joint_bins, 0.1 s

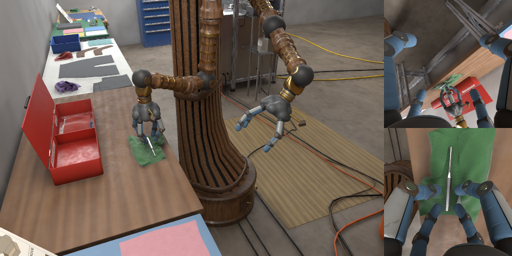R joints 59 -6 49 118 6 -113 69, -64 -621 905, 0 0 -100, -99 -10 0, 43, tips 0 -31 179, 31 0 179, 0 31 179, -31 0 179. L joints -49 60 -34 26 65 -74 -170, 406 -546 990, -44 -40 -81, 70 -72 -2, 160, tips 0 89 179, 90 0 179, 0 -90 179, -90 0 179. Torso joints 530. Base. Camera 643 -1505 1599, -41 76 -51, 89 46 -3

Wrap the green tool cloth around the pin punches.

128 128 128 128 128 127 128 65 128 128 128 128 128 128 128 128 128 128 128 128 128 128 128 128 128 128 128 208 128 128 128 128 128 128 128 128 128 128 128 128 128 128 128 128
